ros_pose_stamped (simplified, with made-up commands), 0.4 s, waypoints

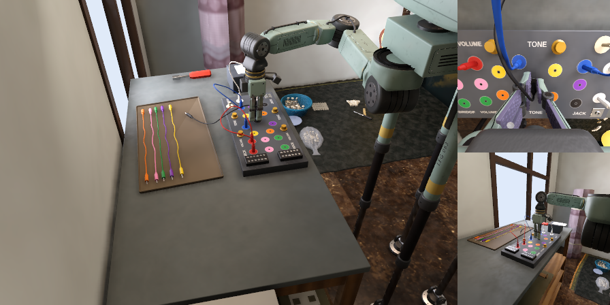R 556 -230 54, 1 0 -100, 0 -100 0, 10. Base. Camera 782 781 728, -10 -77 -63, -98 17 -5
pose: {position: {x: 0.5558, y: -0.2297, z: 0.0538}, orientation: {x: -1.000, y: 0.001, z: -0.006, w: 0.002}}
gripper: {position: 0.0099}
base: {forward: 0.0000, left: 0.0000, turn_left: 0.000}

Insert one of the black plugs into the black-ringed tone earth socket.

pose: {position: {x: 0.5556, y: -0.2302, z: 0.0497}, orientation: {x: -1.000, y: 0.001, z: -0.007, w: 0.002}}
gripper: {position: 0.0249}
